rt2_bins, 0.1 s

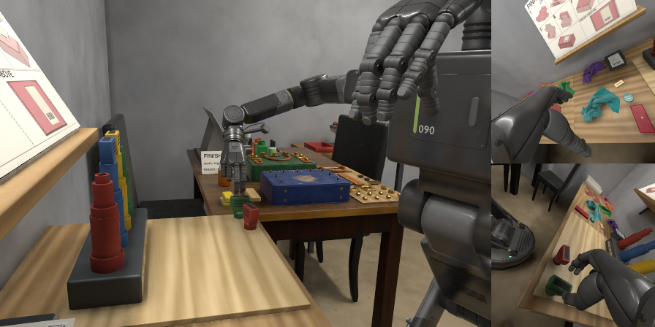R 238 -516 109, 1 0 -100, 48 88 1, 42, tips 15 18 124, 24 75 126, 6 75 126, -10 40 66, -22 39 60. L 466 160 406, 0 0 -100, -100 0 0, 96, tips 15 12 123, 21 -106 124, 4 -106 125, -13 -107 122, -28 -104 102. Base. Camera 821 406 434, -54 -81 -22, -84 55 2

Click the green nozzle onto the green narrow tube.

0 127 127 127 128 128 128 145 128 128 128 128 128 128 128 128 128 128 128 128 128 128 128 128 128 128 128 128 128 0 128 128 128 128 128 128 128 128 128 128 128 128 128 128 128 128 128 128
